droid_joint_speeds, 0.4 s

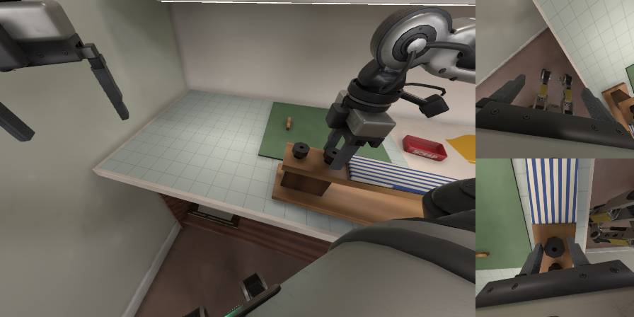R joints 49 102 -32 140 -71 95 -14, 245 -334 146, 0 0 -100, -84 55 0, 47. L joints 132 28 -105 97 -53 93 -115, 393 91 269, 0 0 -100, 0 -100 0, 110. Torso joints 394. Base. Camera 112 -35 396, 62 -30 -72, -43 -90 0

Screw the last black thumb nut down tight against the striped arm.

[0.11, 0.00, -0.10, 0.00, 0.00, 0.01, -2.14, 0.57, 0.00, 0.00, 0.00, 0.00, 0.00, 0.00, 0.00, 0.00, 0.000, 0.000, 0.000, 0.000]
